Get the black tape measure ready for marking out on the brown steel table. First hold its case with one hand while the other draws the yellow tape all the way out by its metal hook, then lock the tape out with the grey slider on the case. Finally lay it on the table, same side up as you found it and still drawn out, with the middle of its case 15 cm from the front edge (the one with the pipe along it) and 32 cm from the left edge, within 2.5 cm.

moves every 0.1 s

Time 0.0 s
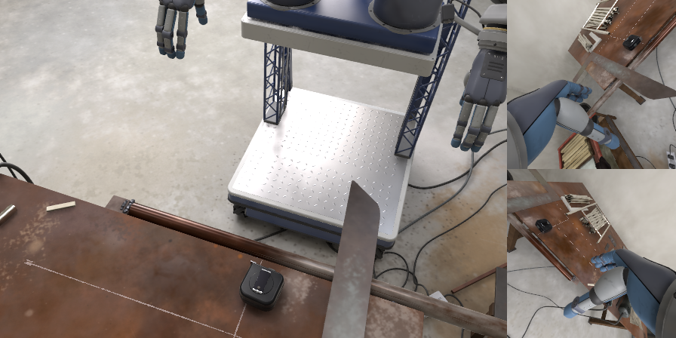C550 R473612416500600500465500406081t513490603i518589604m503590605r489590602e513516497 L583631384500600500535500594081t513510603i518411604m503411605r489410602e588520457

R500499501 L500499501
Rm500499500
Ri498500500m500484499r500491501
Ri496500500m500463488r500464495
Ri496500500m501453468r502446473
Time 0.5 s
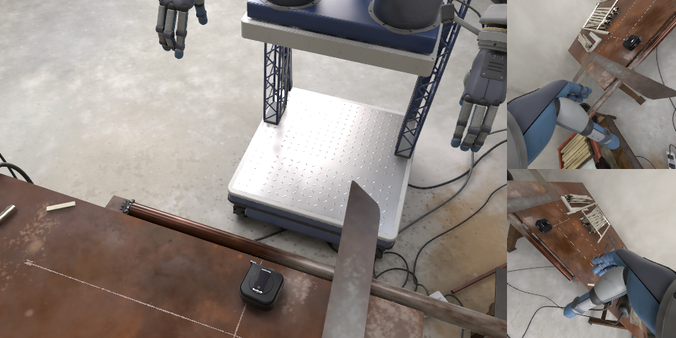C550 R473612416500600500465500406073t513490603i515589604m503562599r489566601e513516497 L583631384500600500535500594081t513510603i518411604m503411605r489410602e588520457

Ri497500500m502464463r502456456
Rm501484473r502480460
Rm501496488r501497478
Rm500498494
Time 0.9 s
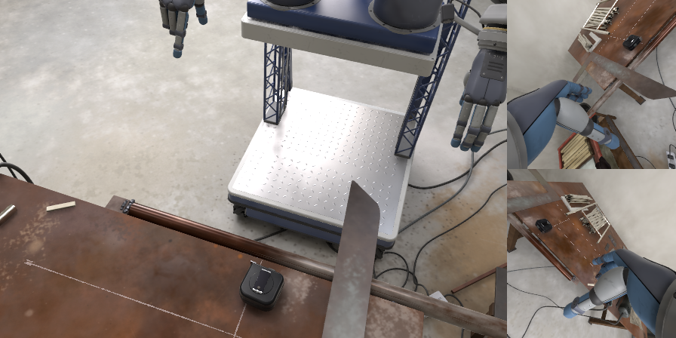C550 R473612416500600500465500406061t513490603i513589604m505537566r492534557e513516497 L583631384500600500535500594081t513510603i518411604m503411605r489410602e588520457

Rt500501500i500499500m500500496r500500497
R500503497499499498500t500512501i500489501m500500497r500500499 L494502496500500501500
R498508491499498494500t500514501i500486501 L483507488501501504500
R496514484498497490500t500514501i500485501 L472513480501502506500
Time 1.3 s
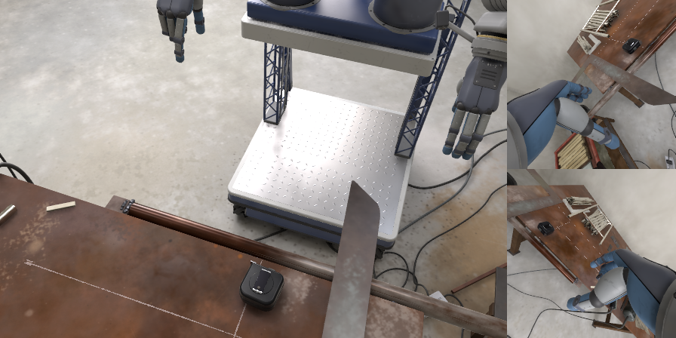C550 R472614413506600499467501406043t513501604i513577605m505537563r492534556e511517494 L578633381496600501536500593081t513510603i518411604m503411605r489410602e587521453

R495517480497496487500t500512500i500487500 L466516476502502507500
R495518478497496486500t500513500i500487500 L463516474502502508500
R495518477497496486500t500513500i500488500 L462516473502502508500
R495518477497495487500t500511500i500493500 L462517473501502508500
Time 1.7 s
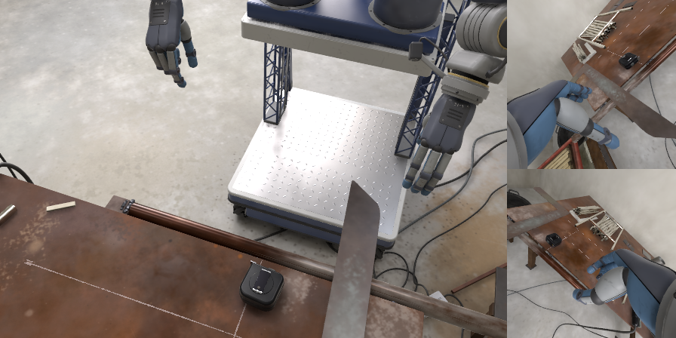C550 R471622403526597497474504404021t513515605i513562605m505537563r492534556e499522482 L561640369486599505538501592081t513510603i518411604m503411605r489410602e586528439

R495519477497495487500t500508500i500495500 L462517473501502508500
R495519478497496486500t500502500i500497500 L462517473502502508500
R496519478497496486500 L462517473502502508500
R495519478497496486500t500507498i500491498m500500499r500500499 L462517473501502508500
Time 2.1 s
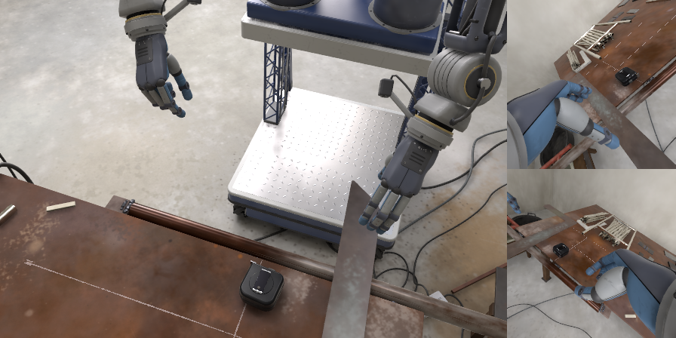C550 R470630393545589495481505402015t513520605i513558605m505537562r492534556e486531470 L545648357474596508541503591081t513510603i518411604m503411605r489410602e584538424

R495519477497496486500t500501500i500499500m501500500r500500499 L462516473501502508500
R495519477497496486500t500507499i500494499m500500499 L463516472502502508500
R496519477497495487500t500498501i500503501m500500501r500500501 L463517472502502508500
R496520478497496487500r500500501 L462518473501502508500
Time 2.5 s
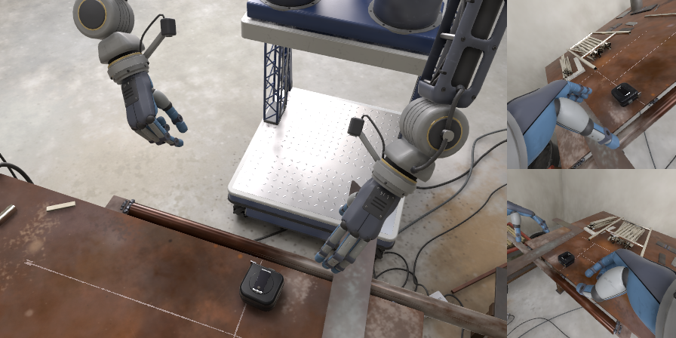C550 R468639383562578496489504401009t513524604i513554605m505537562r492534555e474544460 L528656345464593512543506590081t513510603i518411604m503411605r489410602e581552412

R496520478497496486500 L461520474501502508500
R495520477497496486500 L464521478501501507500
R496520477497496486500i499501500 L469522484501501506500
R497517480497496488500 L477521491
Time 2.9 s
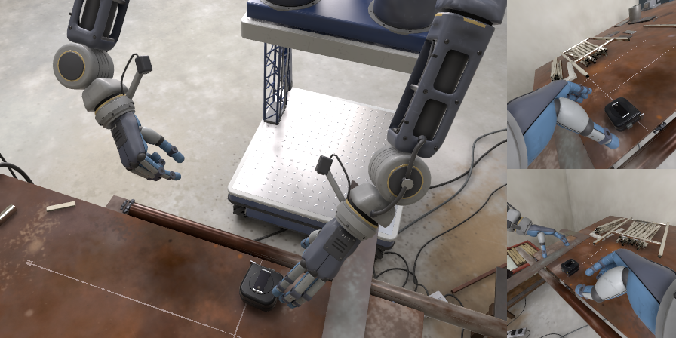C550 R467647373577564498495502400013t513522605i513557605m505537563r492534556e464563452 L513665337456589514545508589081t513510603i518411604m503411605r489410602e575568403

R497514483497497490500 L485519498
R498509489498498494500 L493512501
hold
hold
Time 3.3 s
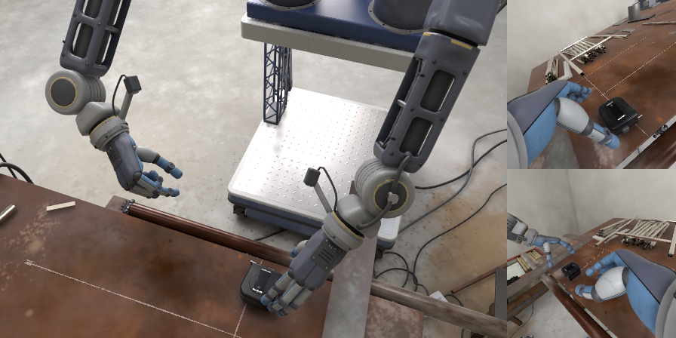C550 R466650369582558499498500400013t513522605i512557605m505537563r492534556e460574448 L511670336456588514544508589081t513510603i518411604m503411605r489410602e573573401

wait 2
L500499501
hold
R501498501 L500498502
R501497501500500499500
hold
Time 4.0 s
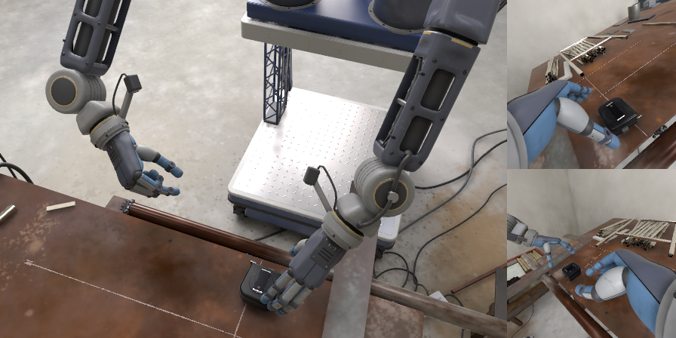C550 R466650369582557498498500400013t513522605i512557605m505537563r492534556e460573448 L510670337455588514544508589081t513510603i518411604m503411605r489410602e573573401

hold
L500500501
L498505502500500501500
L495511503
L493516504
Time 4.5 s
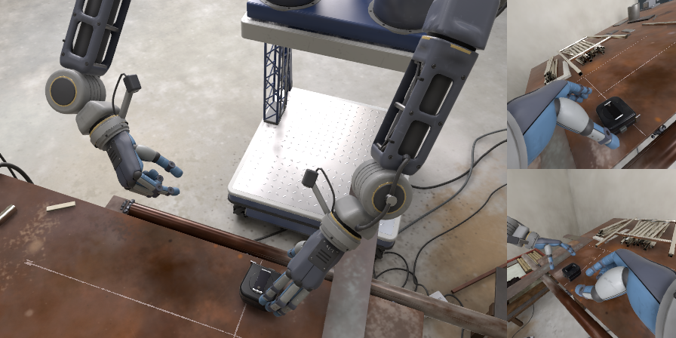C550 R466650369582557498498500400013t513522605i512557605m505537563r492534556e460573448 L509672337455588514544509589081t513510603i518411604m503411605r489410602e573575400

L491519504
L491518504
L492516504
L494513503
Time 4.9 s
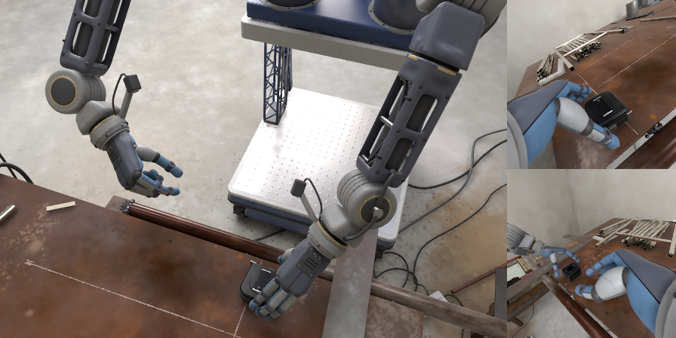C550 R466650369582557498498500400013t513522605i512557605m505537563r492534556e460573448 L506680338455588514544509589081t513510603i518411604m503411605r489410602e570581399

L495510502
L497505502
hold
hold
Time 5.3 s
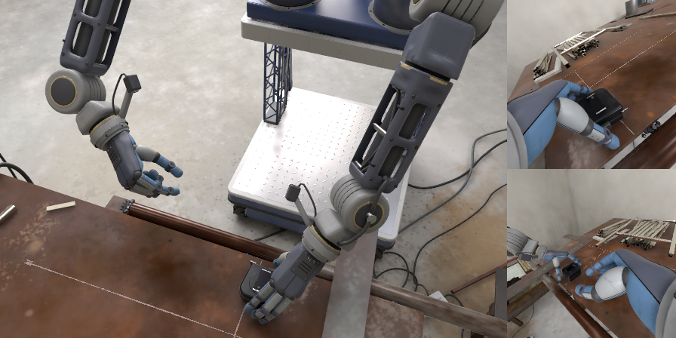C550 R466650369582557498498500400013t513522605i512557605m505537563r492534556e460573448 L504683339455588514544509589081t513510603i518411604m503411605r489410602e569584398

Lt500496501i500505501m500505500r500505500
hold
Li500506501m500505500r500505500
Lt500494500i500506500m500505500r500505500
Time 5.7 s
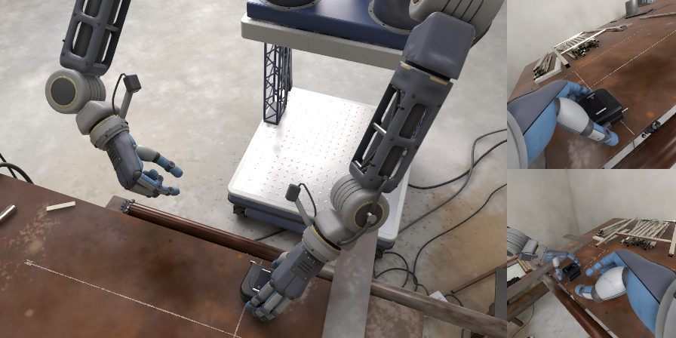C550 R466650369582557498498500400013t513522605i512557605m505537563r492534556e460573448 L504683339455588514544509589077t513506604i518417605m503416605r490415602e569584398

Lt500494500m500505500r500505500
Lt500495500i500499500m500505500r500505500
Lt500495500m500505500r500505500
Lt500499500i500497500m500505500r500505500
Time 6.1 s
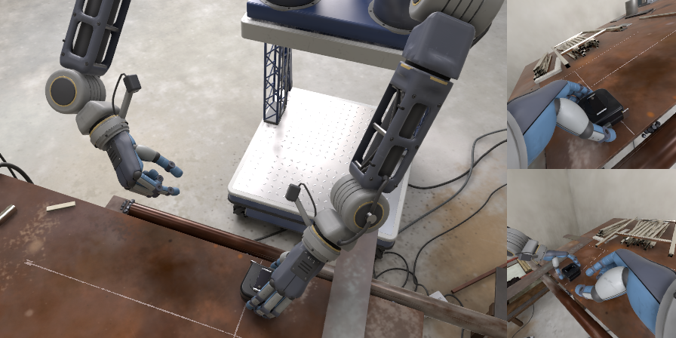C550 R466650369582557498498500400013t513522605i512557605m505537563r492534556e460573448 L504683339455588514544509589069t513501604i518417605m503421605r490422602e569584398

Lt500498500i500501500m500501500
Lt500490501i500506501m500502500
Lt500481500i500510501m500504500
Lt501475499i500512501m500506500r500503500
R501499500 L500497501m500507500r500504500
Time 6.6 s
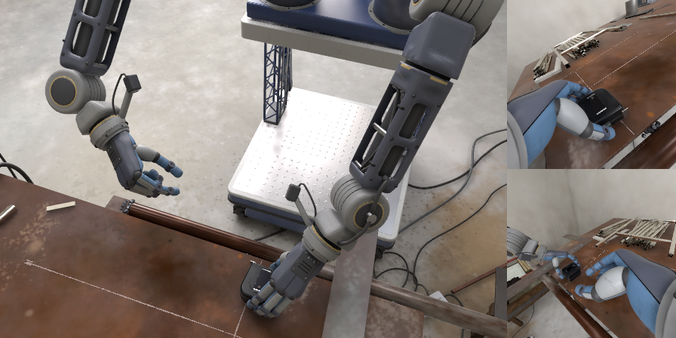C550 R466650369582557498498500400013t513522605i512557605m505537563r492534556e460573448 L504683339455588514544509589065t513498605i518420606m503421605r489423602e569584398

R502500496 L500491502i500512501m500509500
R503501491 L501485502
R505502486 L501482502500498500500r501504500
R505502484 L500482503501494500500
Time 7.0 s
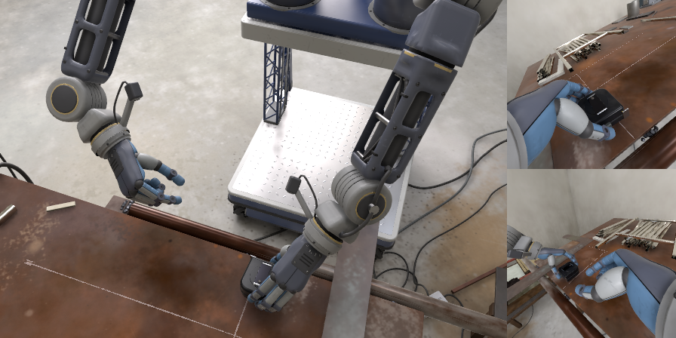C550 R468651364582557499498500400013t513522605i512557605m505537563r492534556e461576446 L504678339455588513542508590065t513499605i518421606m503422605r489424602e569580399

R505502483 L499484505501488500500e476477513
R505502483 L499484505500484500500
R505502484500501501500 L497484505499481500500
R506502484 L498485505500480500500
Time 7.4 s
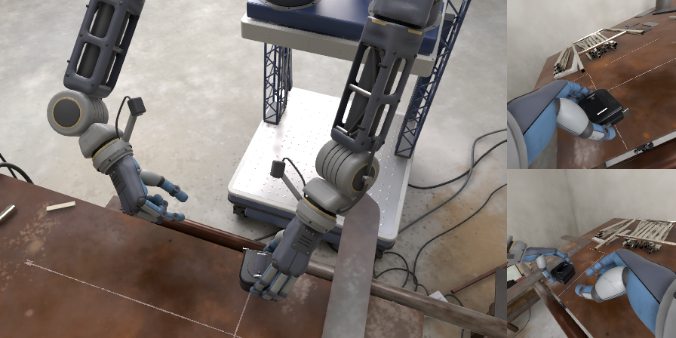C550 R470652357582558498498500400013t513522605i512557605m505537563r492534556e463581442 L503672341453588502520508598065t513499605i518421606m503422605r490424602e556569407

R507502484 L497485506500481500500
R507503485 L496486506500481500500
R507504488 L495486506500481500500
R507504490 L495487507500480500500
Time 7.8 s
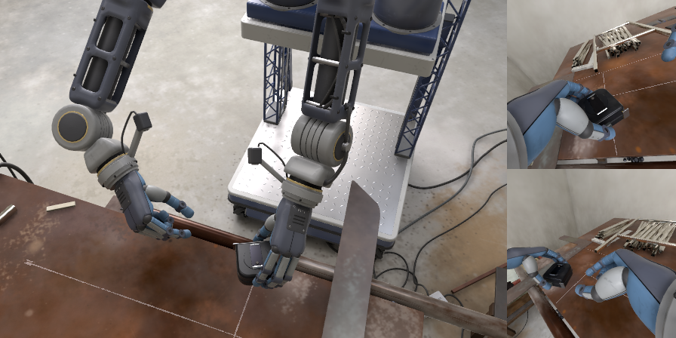C550 R472654351582558498497500400013t513522605i512557605m505537563r492534556e466585438 L502666343454588490492507599065t513499605i518421606m503422605r490424602e539563418

R508504492 L495488507500480500500
R509504493 L494489506499481500500t499477499i499511501r500504500
R509504495 L495492505499484500500
R510505498 L496494504500488500500
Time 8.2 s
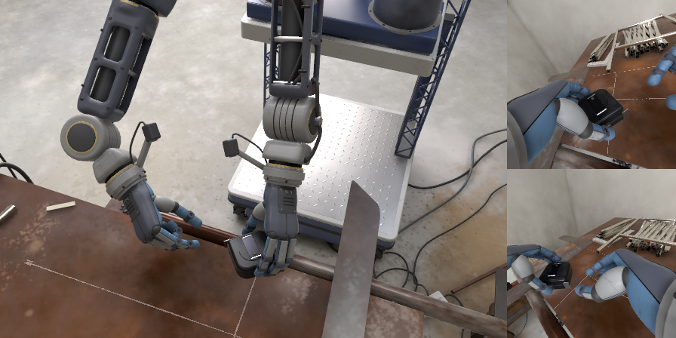C550 R476656348582558498497500400013t513522605i512557605m505537563r492534556e468588436 L499663344458588478467508594065t512499605i517421606m503422605r489424602e523564432

R509505500 L499496502500493500500
R508504500
hold
hold
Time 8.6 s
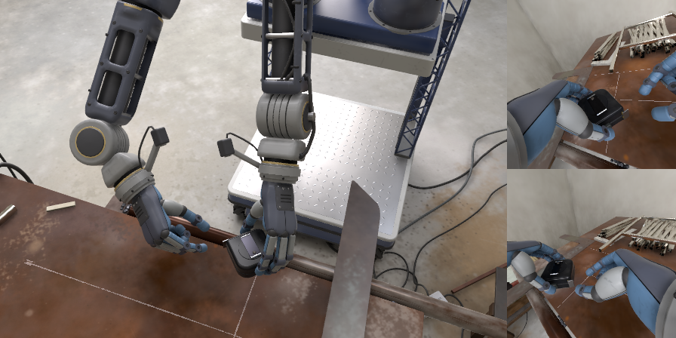C550 R478658348582558498497500400013t513522605i512557605m505537563r492534556e468588436 L499662345459588476463508593065t512499605i517421606m503422605r489424602e519565436

hold
R508504501500499499500
R516509501 Lt501476499
R520512501500498499500
R517510501 L500498501
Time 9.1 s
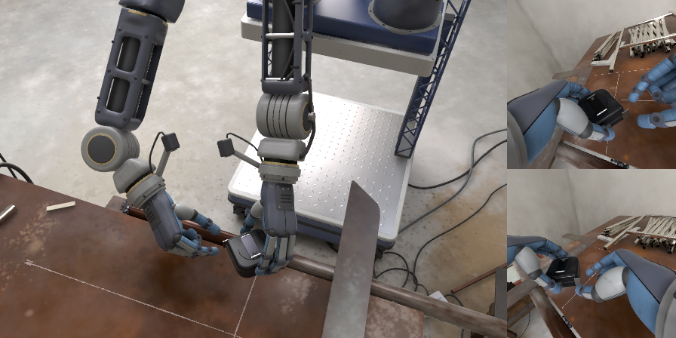C550 R483661348582557499499500400013t513522605i512557605m505537563r492534556e469590435 L499662345459588476463508593065t512499605i517421606m503422605r489424602e519565436

R513506502e505502495
R507501502
R502499504
R499499507
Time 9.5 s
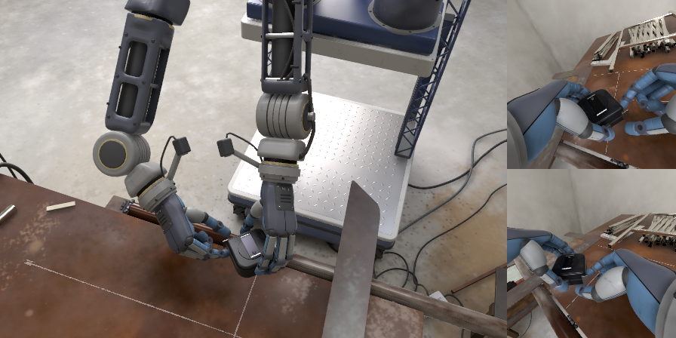C550 R487663348583556500499500400013t513522605i512558606m505537563r492534556e471589434 L499662345459588476463508593065t512499605i517421606m503422605r489424602e519565436

R498499509
R498499510
R498499512 Lt503476499m501507500
R499498513
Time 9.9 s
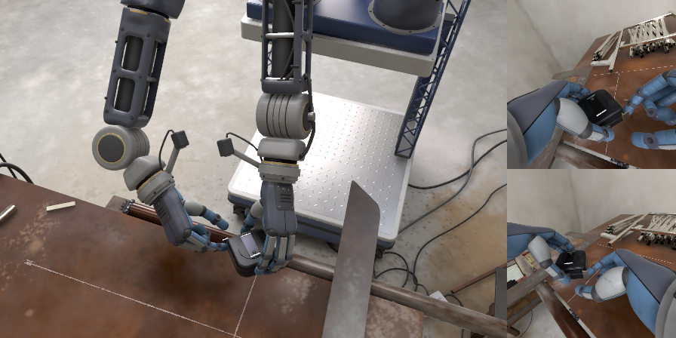C550 R485663352582557500499500400014t513522605i512560606m505537563r492534556e469587436 L499662345459588476464508593065t511499604i517422606m503422606r489424602e519565436

R500498509i501497499
Ri501497499
Ri501497499
R501499501i501497500
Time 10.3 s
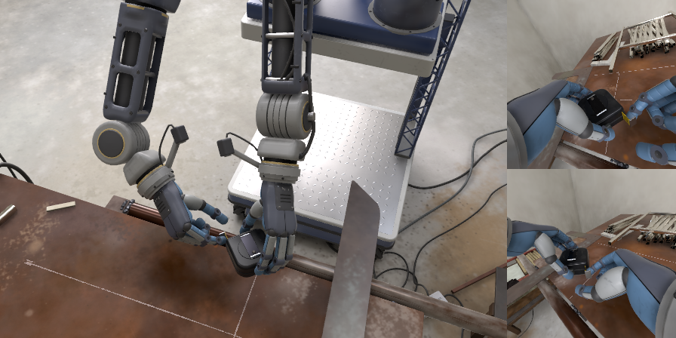C550 R485663354582557500499500400013t513521605i513558605m505537563r492534556e468585437 L499662345459588476464508593065t512499605i517422606m504422606r489424602e519565436

R501499502t500506500i500499500
R500499504i500501500
R498499506t500506500
R497499509t500506500
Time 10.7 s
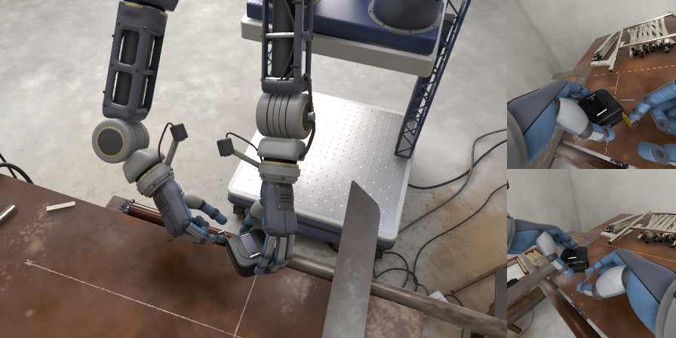C550 R485663356583556500499500400009t513527605i513560605m505537563r492534556e467585438 L499662345459588476464508593065t512499605i517422606m504422606r489424602e519565436

R497499510t500506500
R498499511t500506500i500499500
R497499512t500506500i500499500
R494499518t500503499m500500499 Lt504475499m500507499
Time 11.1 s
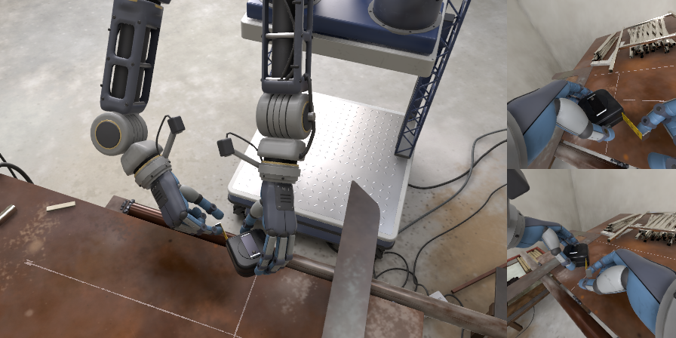C550 R483663361582557500499500400002t513534605i513561606m505537563r492534556e465582440 L499662345459588476464508593065t512499605i517422606m504422606r489424602e519565436

R490499525t500505498i500493499r500500499
R485499535t501510495i502487497m500500497r500500497
R482499543t501514493i502481495
R479499547m500500497
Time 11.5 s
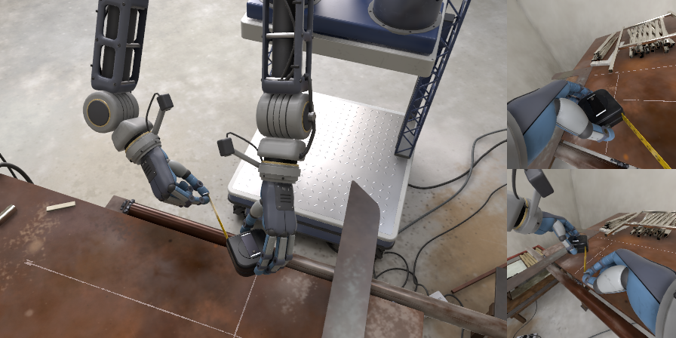C550 R476663376582557499499500400000t513543601i513553604m505537560r492534553e460577447 L499662345459588476464508593065t511499605i518422606m503422605r489424602e520565435

R478499549t500506497i501491497m500500497r500500498e484489522 L501498501500499500500
R477500550t501500500i501496499r500500498e485490522
R477500550500499500500t501498501i501498500m500500497r500500498e485492523
R477500550r500500498e486494524
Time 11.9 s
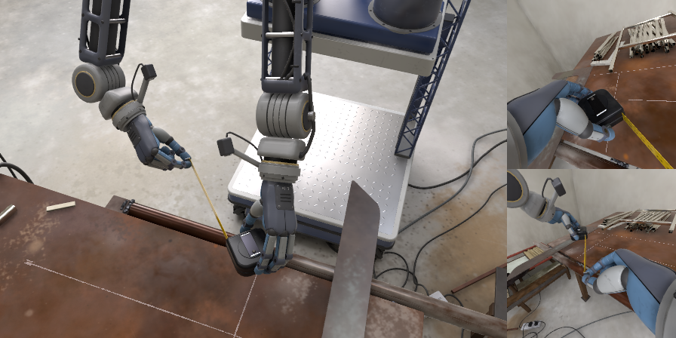C550 R466663396583556500500500400000t514541601i513554604m505537557r492534551e453572457 L499662345459588476464508593065t512499605i518422606m503422605r489424602e519565436

R477499550t500500501m500500497r500500498 L501499500
R477499549t500501500r500500498
R477499549i500496499m500500498r500501498 L501498500t505475499
R477500549t500502500m500501499
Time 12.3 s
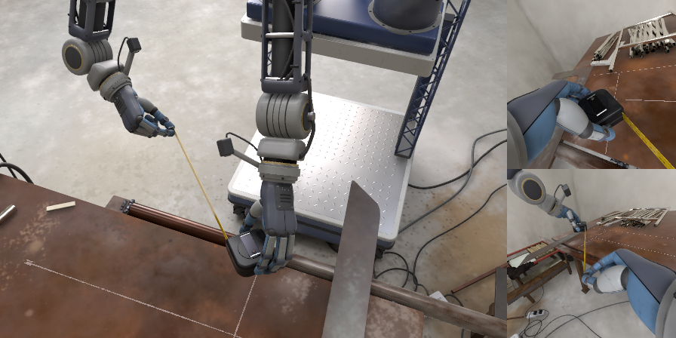C550 R456664417583556500500500400000t513541602i513554605m506537554r492534548e447570468 L499662345459588476464508593065t513499605i518422606m503422605r489425602e519565436

R477500550m500501499
R477500550r500501499
R477500550i500495499
R479500546t500502499
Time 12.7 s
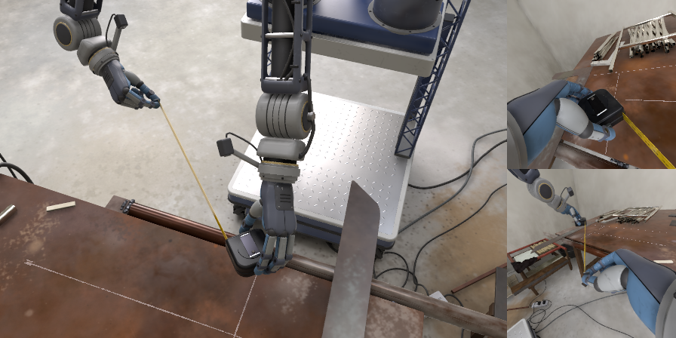C550 R445664438582557500500500400000t513542603i513554605m506538553r492535547e442570479 L499662345459588476464508593065t513499605i518422606m503423605r489425602e519565436

R481500542r500501500
R485499534t500503499i501494498
R489499526
R493499517
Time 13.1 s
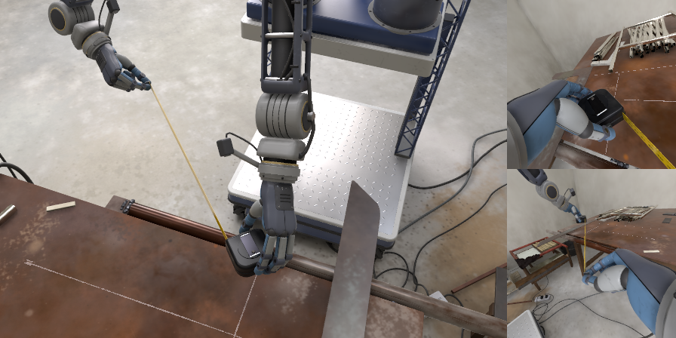C550 R439664451583556500500500400000t513542603i513553604m506538553r492536547e439571487 L499662345459588476464508593065t513499605i518422606m503423605r489425602e519565436

R496499510i501495499
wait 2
R501499501t501504499i501492498
Rt501502499i501494498
Rt501504499i501492498 L501498500500499500500t503472498i499511501r500505501
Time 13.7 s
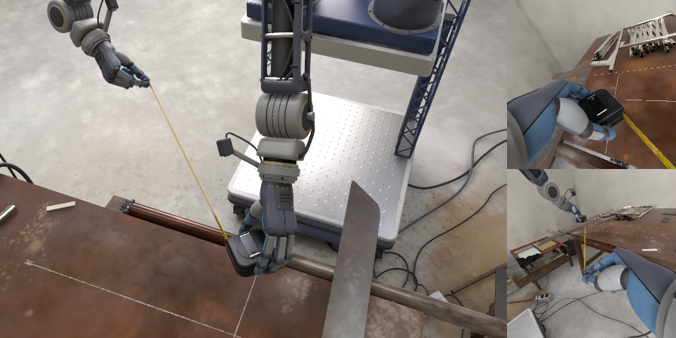C550 R439664452583556500500500400000t513543603i514554605m506538553r492536547e439571488 L499662345459588476464508593065t513499605i518422606m503423605r489425602e519565436

Rt501506497i501490497 L500498500500495500500t504470497i499512500m500508499
Rt501507497i501489497 L499499500500490500500i499513500
R500499501t501509496i502487496r500500499 L498499499500487501500t505469497r500504500
Rt501507497i502489496m500500499 L497498498499485501500r500504500
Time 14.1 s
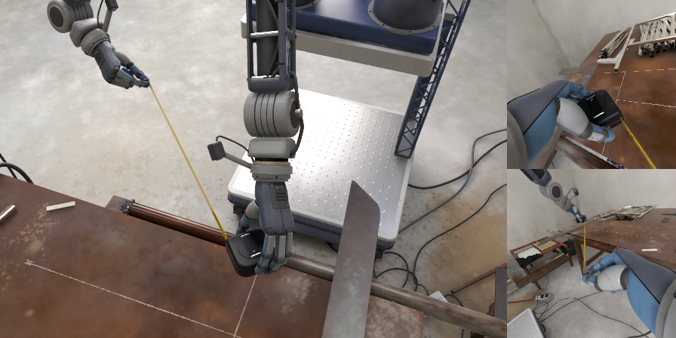C550 R439664452583556500500500400000t513544602i514553605m506538553r492536547e439571488 L498662344462588471452508587064t511500604i518423606m504423605r489424603e513570441

Rt501505498i501490497 L497498498499486500500i499510500
Rt501506497i501489496 L497498499499488500500
Rt501508496i501487496 L499498499499491500500t511468497r501505500
Rt502510495i502485495 L501499500499496500500
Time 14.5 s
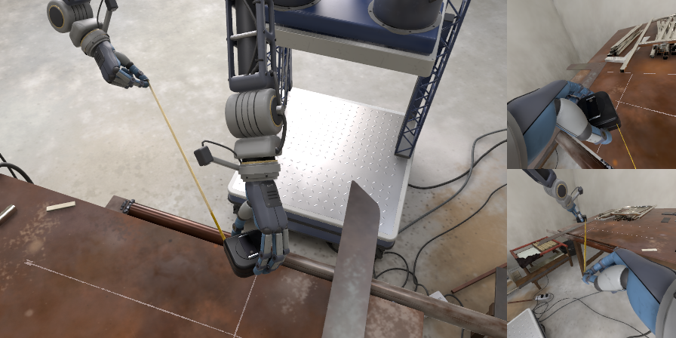C550 R438664452582557500500500400000t513543602i513553605m506538552r492536547e439571488 L497662343466588467441508581065t506500604i518424606m504422605r489422603e505579449

L504499501499502500500t516468497m498509499r500505500
Rt502511495i503484494 L505499501499506500500
L504499501499504499500
hold
